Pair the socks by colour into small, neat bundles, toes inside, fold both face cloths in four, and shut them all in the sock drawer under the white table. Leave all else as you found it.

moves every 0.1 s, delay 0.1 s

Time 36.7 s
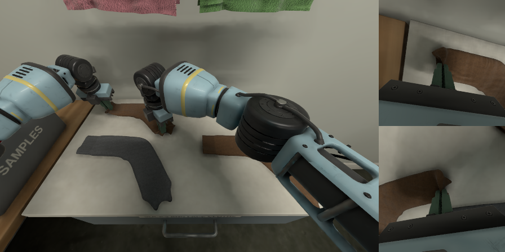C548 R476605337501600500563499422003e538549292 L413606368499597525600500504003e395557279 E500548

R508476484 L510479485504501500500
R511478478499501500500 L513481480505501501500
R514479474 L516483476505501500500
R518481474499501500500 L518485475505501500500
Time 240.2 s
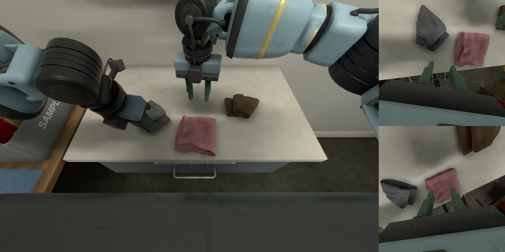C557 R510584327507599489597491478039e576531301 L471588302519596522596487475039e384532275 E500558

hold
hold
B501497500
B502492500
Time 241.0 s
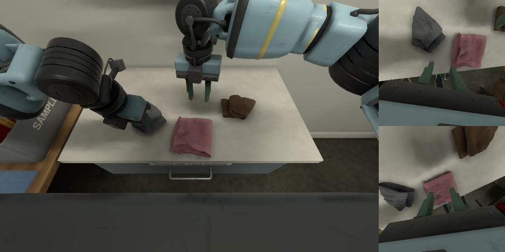C557 R510584327507599490597490478039e576531302 L471588302519596522596487474039e385531276 E500558

B510469500
B510466500
B511464500
B511464500
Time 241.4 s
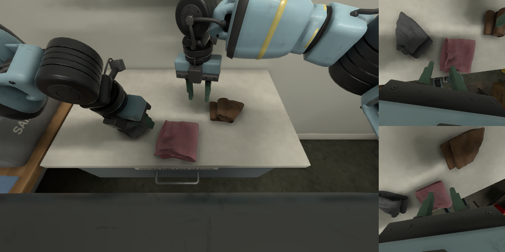C557 R510584327507599489597490478039e576531301 L471588302519596522596487474039e385531275 E500558

B511464500
B511466500
B510468500
B509471500
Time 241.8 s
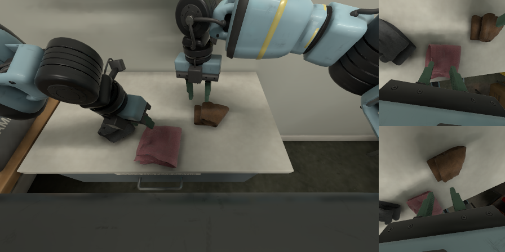C557 R510584327507599489597491478039e576531301 L471588302519596522596487474039e385531275 E500558

B507475501
B506480501
B505485500
B503490499
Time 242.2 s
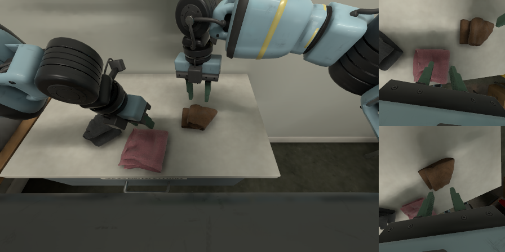C558 R510584327507599489597491478039e576531301 L471588302519596522596487474039e384531275 E500558

hold
hold
hold
hold
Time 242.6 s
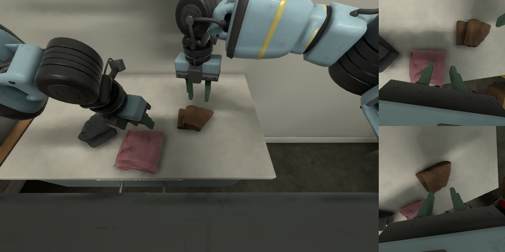C557 R510584327507599489597491478039e576531302 L471588302519596522596487474039e385531275 E500558

hold
hold
hold
hold
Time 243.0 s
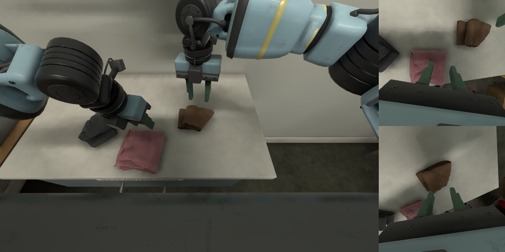C557 R510584327507599489597491478039e576531302 L471588302519596522596487474039e385531275 E500558

R500498500 L500499500
R500493500e500498499 L500494500e500506500
R500486500e499494499 L500486500e500507499
R500480500501500500500e499488497 L499481500501500500500e500501498
R500476500e498484497 L499476500e501495497
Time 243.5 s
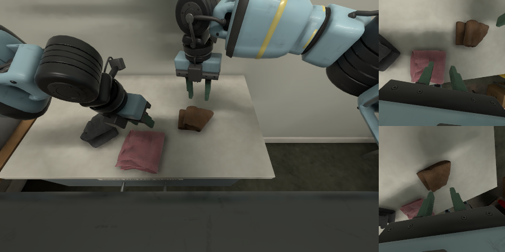C558 R510583328507599490597491478039e576532302 L471587303519596522596487474039e385536276 E500558

R500471501e498479496 L500471500e502490497
R500475500500500500500e497479496 L500475500e503488497
R500478500e498479495 L500479500e502487496
R500477500501500500500e498478494 L500478500e502486495
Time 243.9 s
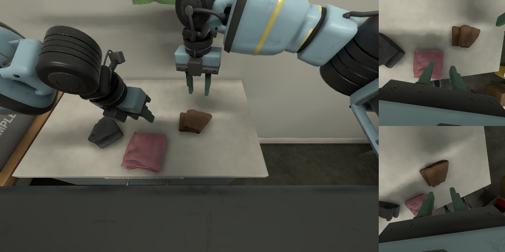C557 R510582332507599491597491478039e575534304 L471586307519596523596487474039e385542278 E500558

R500476500e497477493 L500477500501500500500e502483494
R500476500e496475492 L500476500e502482493
R500478500e495476491 L500478500e502482492
R500477499e495475490 L500477500e503482491
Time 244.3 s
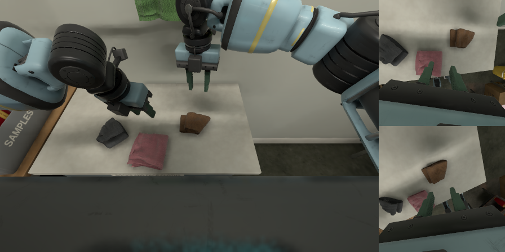C557 R510583337507599492597491478039e574535306 L471587312519595524596488474039e386546281 E500558

R500479499e494476489 L500479499e503483490
R500480500e493476488 L500479499e503483489
R500483500e491479487 L499483500e504486488
R500489500499500500500e489483485 L499488500499500500500e505490487
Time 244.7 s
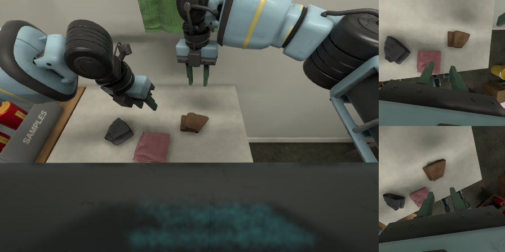C557 R510585346507599492597491478039e571536310 L471589321519595524596488474039e387550286 E500558

R500496500e488488485 L500495499498500500500e505495487
R500503500499500500500 L500502499498500500500e505503492
R500506500 L500504500e502507498
R500504500499500500500
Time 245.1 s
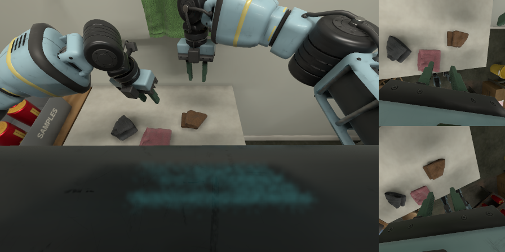C557 R509590356507599490597491478039e566539315 L470594331519596522596487474039e389556291 E500558

hold
hold
E500499
E500484
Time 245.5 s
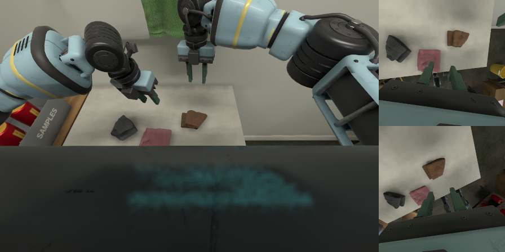C557 R509590355507599489597491478039e566539314 L470594330519596521596487474039e389557290 E500558

E500455
E500423
L500499500 E500399
E500394
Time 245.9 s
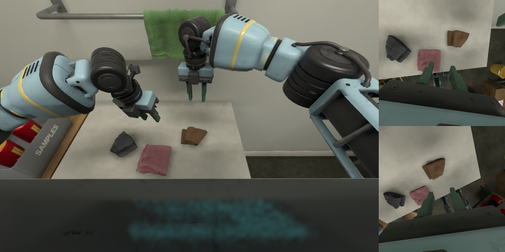C549 R509593353507599489597491478039e566542312 L470597328519596521596487475039e389560288 E500549

E500408
E500440
hold
hold
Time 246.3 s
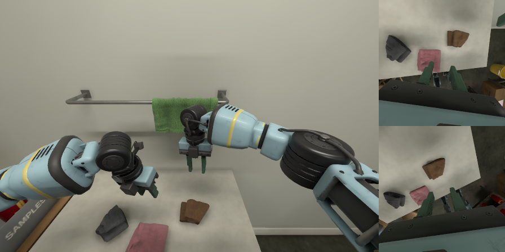C526 R509603350507599489597491478039e566551309 L470606325519596522596487474039e389569285 E500526

hold
hold
hold
hold
R502493500501502501500 L500493500500501501500
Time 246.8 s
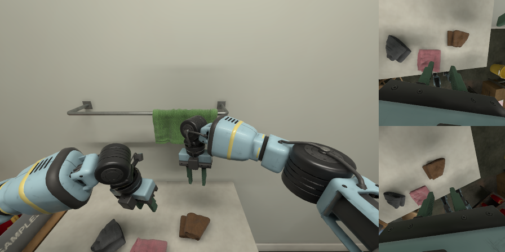C524 R509604349507599489597491478039e567552308 L470607325519596522596487474039e389570285 E500524

R503486500502504501500 L500485501500503502500
R505477500503507503500 L500474502501505504500
R507470500503510504503 L500467503501507506503
R509462501504513506500 L500459506502509508500
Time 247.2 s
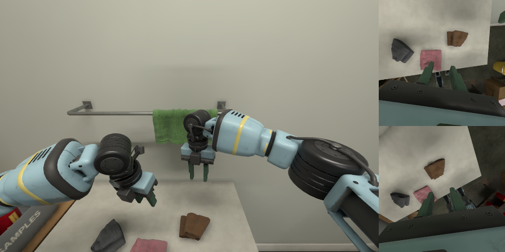C524 R511596349503600492595495470040e570550308 L470599325516596521595492469040e391566287 E500524

R509459501505514506500 L500455508502510508500
R509458502506515506500 L499453510501510509500e514462510
R509459502506515506500 L499455511501511509500e513455506
R509462502506514507500 L500458512502511508500e513455503
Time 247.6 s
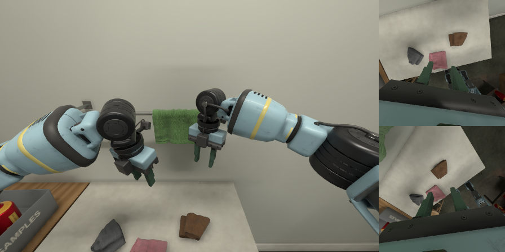C524 R515579350493600501587506450042e579542307 L470580329506597522589504455042e397553292 E500524

R508463502506514507503 L500461513502510508503e513455500
R507467503505515506500 L500464514502510509500e515456497
R507467503505515506500 L500464515502510509500e516459495
R507470503506515506500 L500468516502510508500e517466496
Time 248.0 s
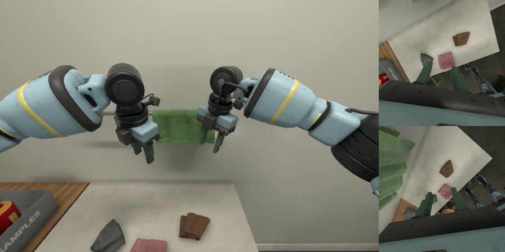C524 R518563351484598512572519434045e586536304 L469564335496597524580517442045e402534292 E500524

R506476504506515506500 L500474517502511508500e517472497
R505475506506514505500 L500474519503512507500e516477497
R505475506505514503500 L500475520503513506503
R505478510504514502503 L499478523503515505500
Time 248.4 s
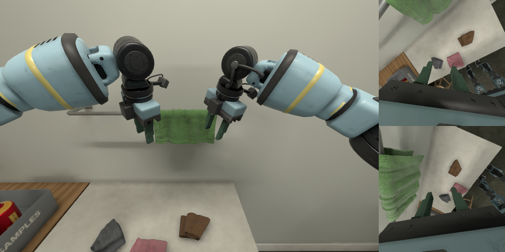C524 R521552353480595524554531422045e590531301 L469552343489595528566528430045e410521291 E500524

R504480516504514501500 L500479527503516504500
R504480521504514500500 L500479530503517503500
R504480524504514500500 L501480532504517503500
R504482526505514500500 L501481534504517504500
